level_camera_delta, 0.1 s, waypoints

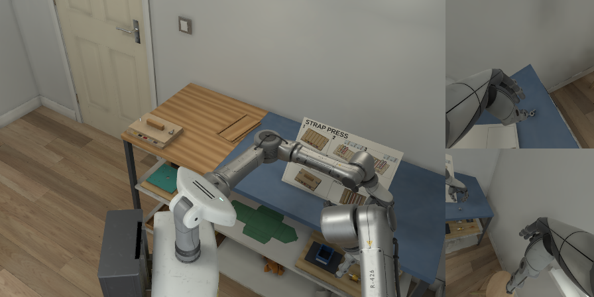R 378 854 552, -1 100 0, 100 1 5, 104, tips 9 -10 133, 25 112 135, 7 113 135, -11 113 131. L 614 1139 971, -1 100 -1, -90 0 43, 24, tips 15 -31 135, 25 -70 135, 7 -71 136, -11 -43 71. Base. Camera 1258, 2 65 76, 100 -4 0

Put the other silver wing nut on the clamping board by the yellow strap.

R500500500500499499500t500500500i500500500r500500500 L518561517501492500501t500501499i500500500m500500500r500500501 B500500500
